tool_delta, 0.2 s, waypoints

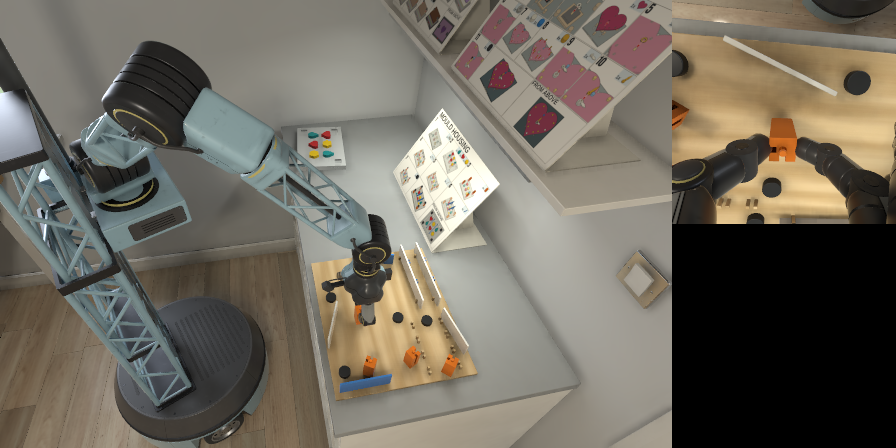R 74 886 564, -1 100 4, -21 -5 98, 20, tips 0 -24 175, 30 110 169, 0 19 177, -30 113 166. Camera 966, 1 71 70, 100 -1 0

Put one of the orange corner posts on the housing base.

R480637458500499529486t500512496i500496503m500482493r500485509
